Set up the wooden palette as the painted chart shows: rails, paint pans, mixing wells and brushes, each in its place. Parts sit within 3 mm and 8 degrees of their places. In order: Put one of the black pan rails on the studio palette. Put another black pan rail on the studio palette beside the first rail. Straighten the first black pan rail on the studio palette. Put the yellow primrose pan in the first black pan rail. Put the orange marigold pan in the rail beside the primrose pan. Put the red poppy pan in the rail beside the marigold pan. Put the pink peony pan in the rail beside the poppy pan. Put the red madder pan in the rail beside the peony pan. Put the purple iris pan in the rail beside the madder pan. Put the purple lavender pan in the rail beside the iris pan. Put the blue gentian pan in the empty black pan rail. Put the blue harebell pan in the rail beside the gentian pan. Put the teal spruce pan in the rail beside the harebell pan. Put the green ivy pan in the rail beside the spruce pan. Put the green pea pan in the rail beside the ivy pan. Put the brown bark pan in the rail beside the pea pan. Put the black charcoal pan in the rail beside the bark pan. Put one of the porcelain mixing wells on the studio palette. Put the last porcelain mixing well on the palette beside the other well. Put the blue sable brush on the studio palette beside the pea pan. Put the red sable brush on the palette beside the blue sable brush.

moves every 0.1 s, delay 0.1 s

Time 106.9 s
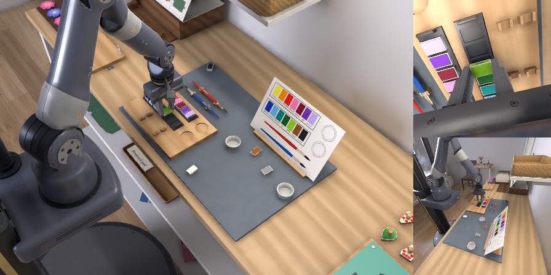C550 R465757490500600500421500439029e440624457

R500505499
hold
hold
R500501499500500500510
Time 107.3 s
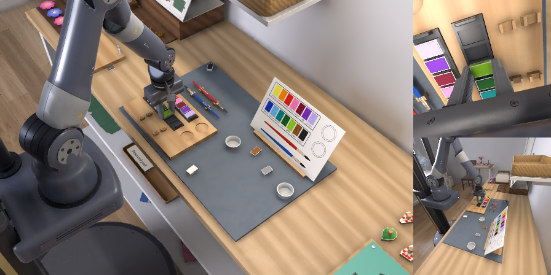C550 R465759490500600500421500439029e441625458

R500501499500500500509
hold
hold
R503491498
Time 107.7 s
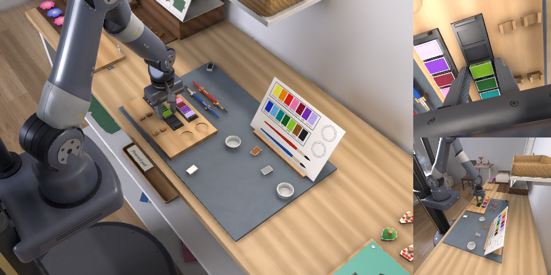C550 R465759490500600500421500439038e441625459

R508477496500499500500
R520472489500498500500
R538478479500497500500
R551487473500497500500
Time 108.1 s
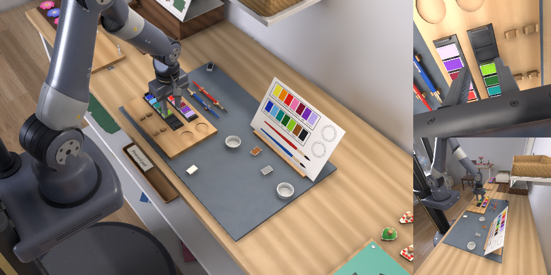C550 R471750487500600500422500437038e440622453

R554494471500497500500
R554498471500497500500
R555500471500497499500
R555500471500496499500
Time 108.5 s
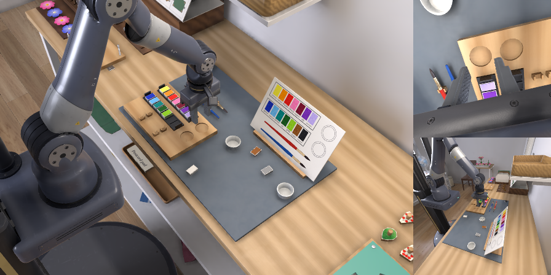C550 R498748473500600501425500433038e453624443

R554500471499496499500
R555503471499497499500
R554506471500497500500
R547510475500497500500
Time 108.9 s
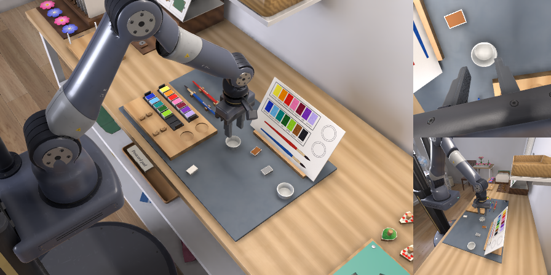C550 R519749462500600500429500430038e462629439

R535515482500497499500
R519514490
R507507496
R501501499
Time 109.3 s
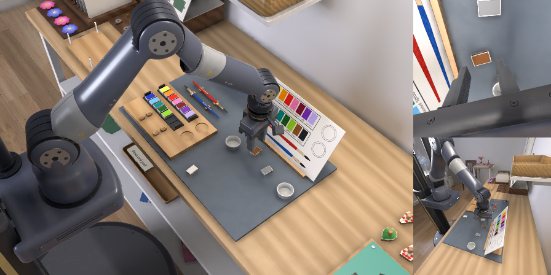C550 R532755455500600500431500428038e473638436

hold
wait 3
R498499500
hold
R499499500
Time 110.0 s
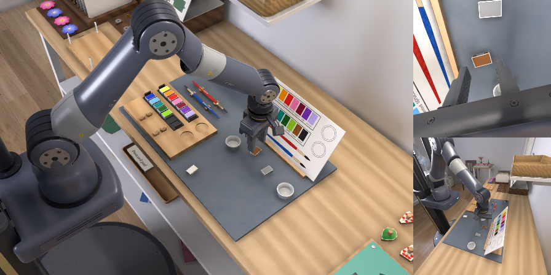C550 R532755455500600500431500428038e473638436

hold
hold
R500508500
R500517500500499500500
R500519500
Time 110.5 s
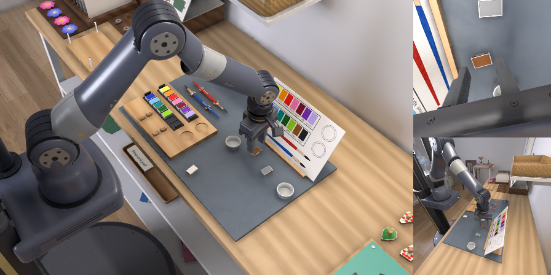C550 R532757455500600500431500428038e474639436

R500515500
R499508499
R499502499500500500487
hold
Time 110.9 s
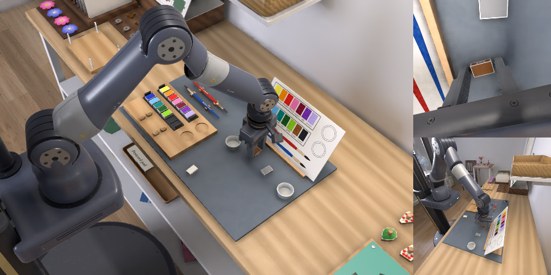C550 R532763455500600500432500427037e476642437

hold
hold
R499496500
R495479502500501500494
R488463505500502500500
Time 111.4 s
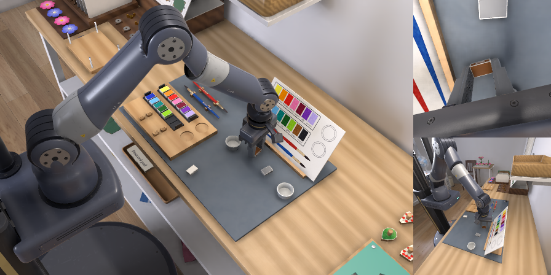C550 R532762455500600500432500427029e476642437

R468462514500503500500
R449473523500504500500
R439485528500504500500
R436494529500504500500
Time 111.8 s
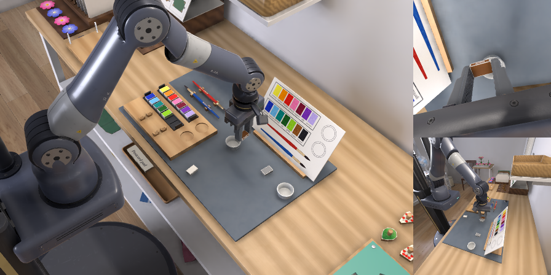C550 R519748461500600500428500430029e463630438

R435499530500504501500
R436500530501504501500
R436503529501504501500
R438506528501504501500
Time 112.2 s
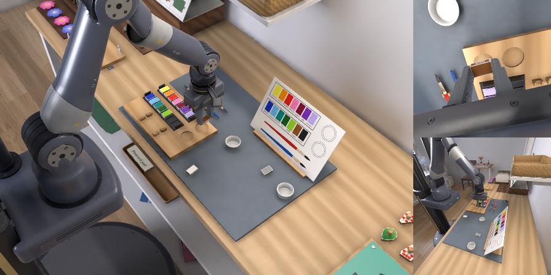C550 R491747475501600500424500435029e448622444

R450513523500503500500
R465518516500503500500
R482514508
hold
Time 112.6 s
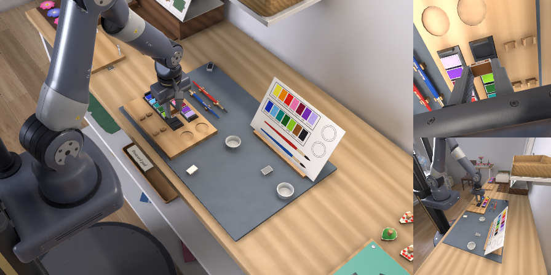C550 R470752485501600499421500439029e440621452

R500500499
hold
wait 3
R501500499
hold
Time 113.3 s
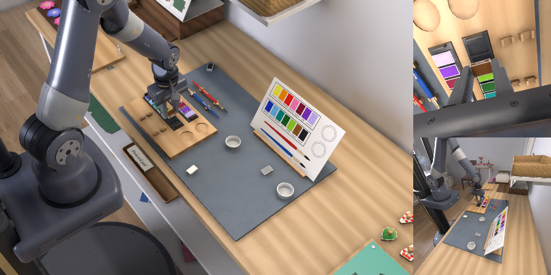C550 R469753486500600500421500439029e440622453

hold
hold
R499507500
R499513500
R500513500
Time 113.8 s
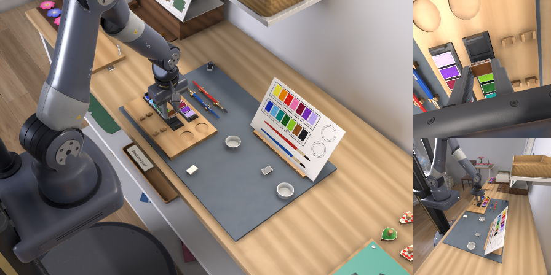C550 R469755486500600500421500439029e441622454

R500509499
R500504499
hold
hold
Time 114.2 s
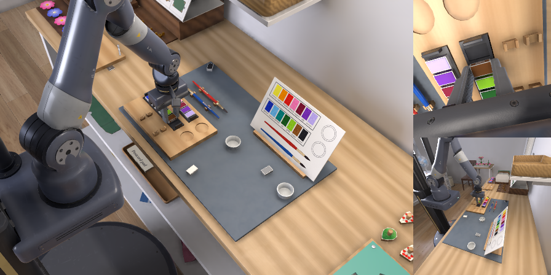C550 R468759486500600500421500439029e443625456

R500501499500500500510
R500501499500500500509
hold
hold
R501491501500499500500
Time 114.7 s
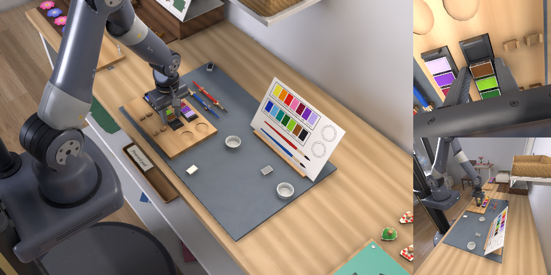C550 R469759486500600500421500439038e443625456

R502475503499496499500
R507467514497492497500
R515469532495487495500
R522478547494484494500
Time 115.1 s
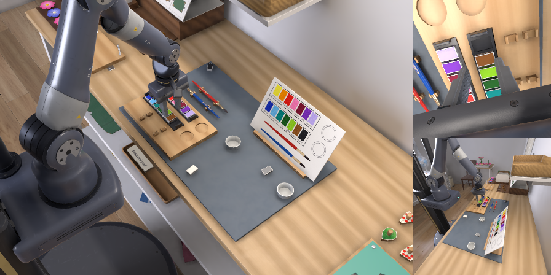C550 R470751488502600498425500434038e439621453

R525487553494483494500
R526494553495483493500
R526497554496483493500
R526499555497483493500
